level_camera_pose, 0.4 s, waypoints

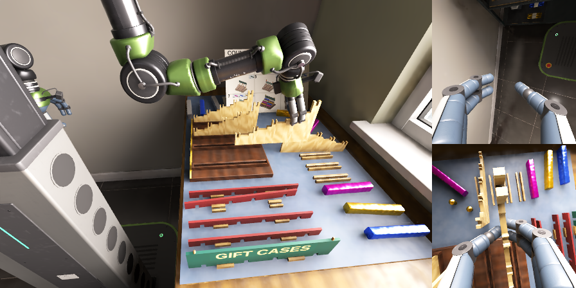R 249 331 527, 33 94 -9, 3 -11 -99, 2, tips 0 -10 144, 12 9 146, -12 9 146. L -588 412 652, 7 90 43, 11 42 -90, 36, tips 0 27 146, 12 -26 147, -12 -26 147. Base. Camera 523, 0 64 77, 100 -1 0
R562583382533594491503489401002t500500500i500500500m500500500 L353603413507590543511542410036t500500500i500500500m500500500 B500500500

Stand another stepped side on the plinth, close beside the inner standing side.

R531586392532594490505488401000t500531480i500474485m500474486
